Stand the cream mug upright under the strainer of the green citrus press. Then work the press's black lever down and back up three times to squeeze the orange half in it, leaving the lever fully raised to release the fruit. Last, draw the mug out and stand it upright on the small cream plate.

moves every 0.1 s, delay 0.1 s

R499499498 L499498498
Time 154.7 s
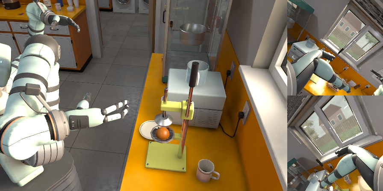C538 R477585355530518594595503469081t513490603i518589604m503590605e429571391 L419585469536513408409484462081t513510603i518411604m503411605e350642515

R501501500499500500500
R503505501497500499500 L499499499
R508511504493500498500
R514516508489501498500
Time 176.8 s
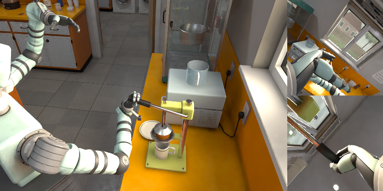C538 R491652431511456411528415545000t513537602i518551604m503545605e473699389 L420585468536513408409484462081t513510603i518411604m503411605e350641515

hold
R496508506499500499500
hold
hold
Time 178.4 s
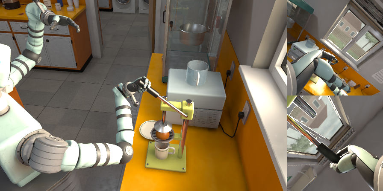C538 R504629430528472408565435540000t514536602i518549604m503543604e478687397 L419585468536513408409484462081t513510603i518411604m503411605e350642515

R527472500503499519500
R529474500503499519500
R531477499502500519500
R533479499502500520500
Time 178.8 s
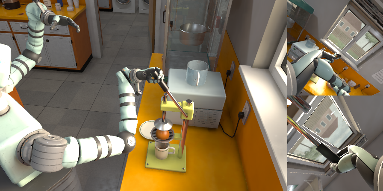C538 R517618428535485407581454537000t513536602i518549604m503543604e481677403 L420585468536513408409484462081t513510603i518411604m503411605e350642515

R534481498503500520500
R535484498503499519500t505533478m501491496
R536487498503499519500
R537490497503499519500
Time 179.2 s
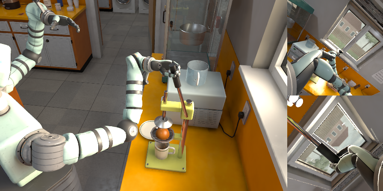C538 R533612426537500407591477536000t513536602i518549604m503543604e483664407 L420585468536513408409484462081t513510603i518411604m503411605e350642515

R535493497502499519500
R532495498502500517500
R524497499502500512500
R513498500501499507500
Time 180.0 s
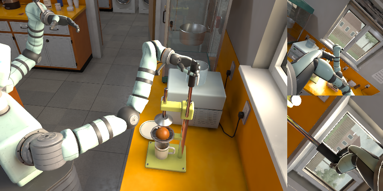C538 R544611424536510407593494536000t513536602i517548603m503542604e484654409 L420585468536513408409484462081t513510603i518411604m503411605e350641515

R466503508497500484500e498527495
R463506508497500483500
R463509508497500483500
R464511509497501482500
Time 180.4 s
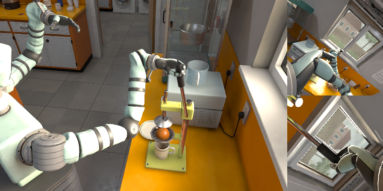C538 R530613426538497408589473537000t513537602i517548603m503542604e483667406 L419585468536513408409484462081t513510603i518411604m503411605e349641515

R465513509498501482500
R467515509498501482500
R468518509497501482500
R468520509497500482500
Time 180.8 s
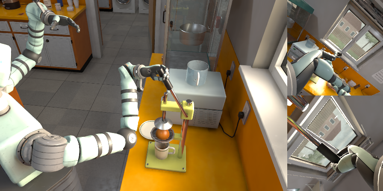C538 R515620428535483408578451538000t513536602i517548603m503543604e481679402 L420585468536513408409484462081t513510603i518411604m503411605e349641515

R470522509497500482500
R472524508497501482500
R474525508497501482500
R475527508497501482500
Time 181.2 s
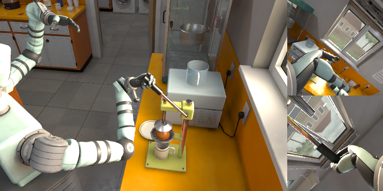C538 R503630430529471409562433541000t513536602i517548603m503543604e478688396 L420585468536513408409484462081t513510603i518411604m503411605e350641515

R477529508497501482500
R479530508497501482500
R482530508497500483500
R485529507498500484500t504532478m501493497
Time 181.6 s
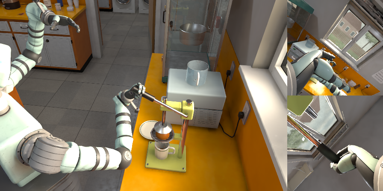C538 R495643431520461410543421544000t513536602i517548603m503543604e475695391 L420585468536513408409484462081t513510603i518411604m503411605e350641515

R488526507498501486500
R491521507498501489500
R493515506498500492500
R495511506499500494500
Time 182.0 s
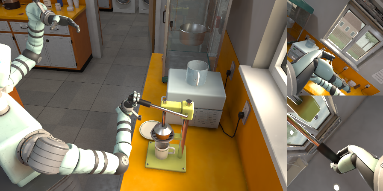C538 R491651431512456411529416545000t512538601i517550604m503545605e473699388 L420585468536513408409484462081t513510603i518411604m503411605e350641515

Rt506529481i499475488m501486491
R496507507
R496507508498500500500
hold
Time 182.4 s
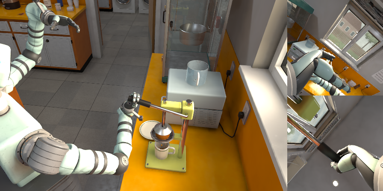C538 R491652431510457410526414544000t513540601i518553604m504547605e473699389 L420585468536513408409484462081t513510603i518411604m503411605e349642515

hold
hold
R498502507498500503500
R500496507499500506500
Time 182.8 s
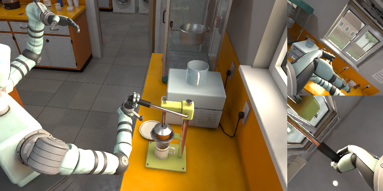C538 R491652431511457410528415544000t514539601i518552604m504546604e473699389 L420585467536513408409484462081t513510603i518411604m503411605e349642515

R504485506500499510500
R508473505500500515500i498477489m500488494
R513467504501500517500m500491496
R516466503502500518500
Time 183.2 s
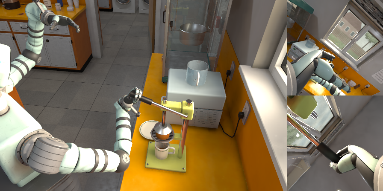C538 R495642431519462410544421543000t514537602i518548603m504542603e475695391 L420585468536513408409484462081t513510603i518411604m503411605e350641515

R519466503502500519500
R521467502502500520500
R524469502502500520500
R526470502502500519500
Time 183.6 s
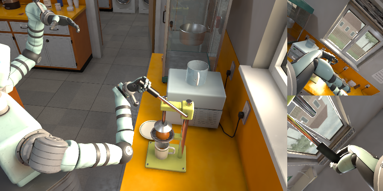C538 R504628429528473408565435539000t514537602i518548603m504542604e478687397 L419585468536513408409484462081t513510603i518411604m503411605e350641515

R528473501502499519500
R529475501502499519500
R531477500502500520500
R533480500502500520500
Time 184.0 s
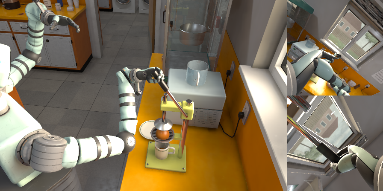C538 R518618427535486407581454537000t514537602i518548603m504542604e481677403 L419585468536513408409484462081t513510603i518411604m503411605e350642515

R534482500503499519500
R535485499503499519500
R536488499502499520500
R537490498502499520500t504531479i498479490
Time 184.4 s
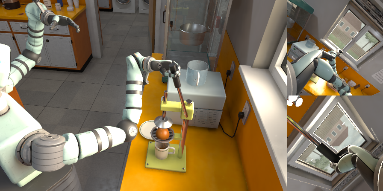C538 R533612425537500407591477536000t514537602i518548603m504542604e483664407 L419585468536513408409484462081t513510603i518411604m503411605e349642515

R536493498502499519500
R532496499502499517500e505467502
R524498500502499512500
R513499501501499508500
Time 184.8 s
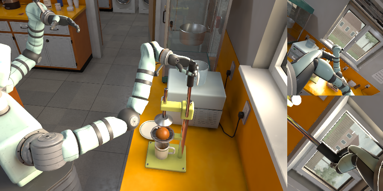C538 R547610423535512407593498535000t513537601i518548603m504542604e485651408 L420585468536513408409484462081t513510603i518411604m503411605e350642515

R501499503500499502500
R493500504499500497500
R483501506498500492500
R473502508498500488500
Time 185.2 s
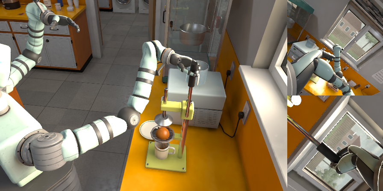C538 R544610424536509407593494536000t513537601i518548603m504542603e485654408 L420585468536513408409484462081t513510603i518411604m503411605e350642515

R466504509498500485500
R462506509497500483500
R462509509496500482500
R464512509497501482500
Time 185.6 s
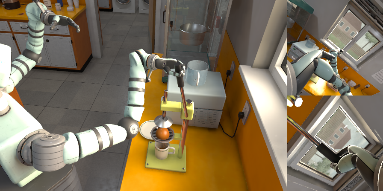C538 R529613426538496407588472537000t513537601i518548603m504542603e483668406 L419585468536513408409484462081t513510603i518411604m503411605e350641515

R466514510497501483500
R467516510497500483500
R467519509497500482500
R469521510497501482500
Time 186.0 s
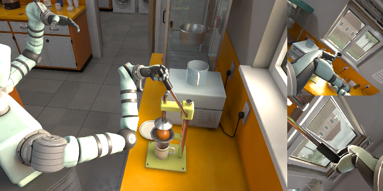C538 R515620428535483408577450539000t513537601i518548603m504542603e480679401 L420585468536513408409484462081t513510603i518411604m503411605e350641515

R471523509497501483500
R472524509497501483500i498480491
R474526509497501482500
R476528509497501482500
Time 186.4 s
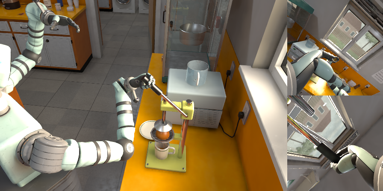C538 R503630429528471409562433541000t514537601i518548604m504542603e478689396 L420585468536513408409484462081t513510603i518411604m503411605e350642515

R478530509497501482500
R480531509497500482500
R483531508497500483500
R486529508497501485500
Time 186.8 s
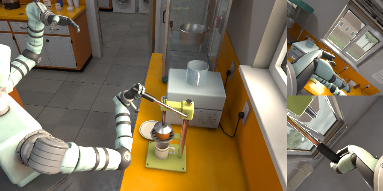C538 R494643431519461410541420543000t514537601i518548604m504542604e475696391 L420585468536513408409484462081t513510603i518411604m503411605e350642515

R489525508497501487500
R492521507498501489500
R494516507499501492500
R496512507499500495500t505530481i498477489m500489494
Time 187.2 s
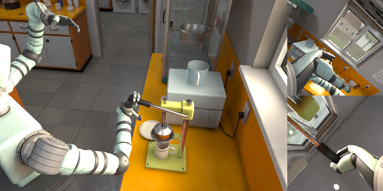C538 R491651431511457410528415545000t513539601i519551604m504544605e473699389 L420585467536513408409484462081t513510603i518411604m503411605e350642515

R496510507498500497500
hold
R497508508i498472487
hold
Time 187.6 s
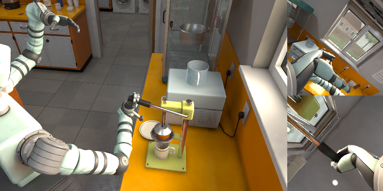C538 R491652431509457410526414544000t514540601i518553605m506547606e473699389 L420585468536513408409484462081t513510603i518411604m503411605e350642515

hold
hold
R498503508498499503500
R500497508498499506500
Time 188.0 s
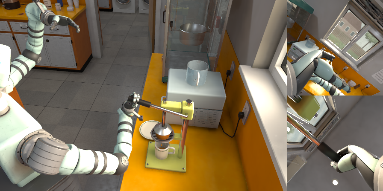C538 R491652431510458410527414544000t514540601i518552604m506546605e473699389 L420585467536513408409484462081t513510603i518411604m503411605e350642515

R504486507499500511500
R508474506500500515500
R513467504501500517500i499478489m499490494
R516466504502500519500
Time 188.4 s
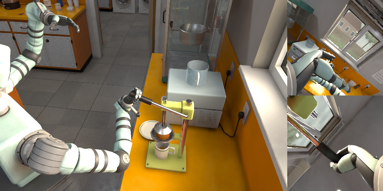C538 R495642430519462410543421543000t514537601i518548603m505542604e475695391 L419585468536513408409484462081t513510603i518411604m503411605e350642515

R519466503502500520500
R521466503502499519500
R523468503502499519500
R524470502502500519500
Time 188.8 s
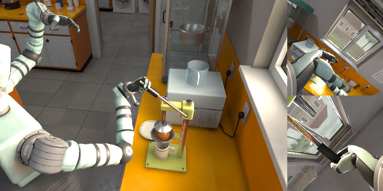C538 R505629429529473408565435539000t513537601i517548603m502541603e478688397 L420585468536513408409484462081t513510603i518411604m503411605e350642515

R526472502502500519500
R529474501502499519500t505530480i500479490m502492496
R530476501502499519500
R531479501502499519500
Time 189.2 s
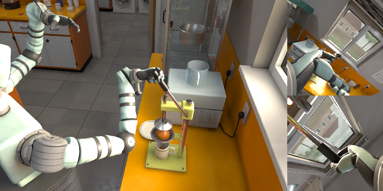C538 R518618427534486407581455537000t513537601i517548603m504542604e480677403 L420585468536513408409484462081t513510603i518411604m503411605e350642515

R534482500502499519500e507469510
R535484500503499519500e507467508
R536487499503499519500
R536490499502499519500
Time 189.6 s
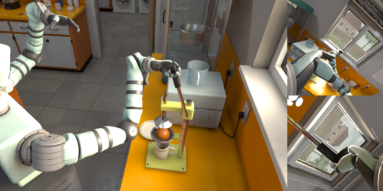C538 R533612425536500407591477535000t513538601i517548603m505542604e483664407 L420585468536513408409484462081t513510603i518411604m503411605e349641515

R535493499502499519500
R532496499502499517500
R523498501502499513500
R514499502501499508500
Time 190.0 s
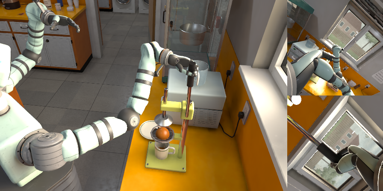C538 R547610423535512407594498535000t513538601i517548603m505542604e484651409 L420585468536513408409484462081t513510603i518411604m503411605e349641515

R506499503500499504500
R503499503500499502500t504532479i499482491m499494497
hold
hold
